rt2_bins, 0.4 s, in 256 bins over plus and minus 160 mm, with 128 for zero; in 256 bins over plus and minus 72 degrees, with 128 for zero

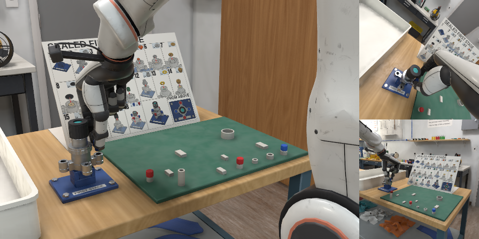R 619 13 103, 1 0 -100, 99 -16 1, 1, tips 22 50 176, 23 81 177, 10 64 89, -14 60 80, -31 59 72. Base. Camera -97 340 406, 75 -57 -32, -61 -79 0

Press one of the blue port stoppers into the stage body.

0 128 127 124 128 128 128 255 128 128 128 128 128 128 128 128 128 128 128 128 128 128 128 128 128 128
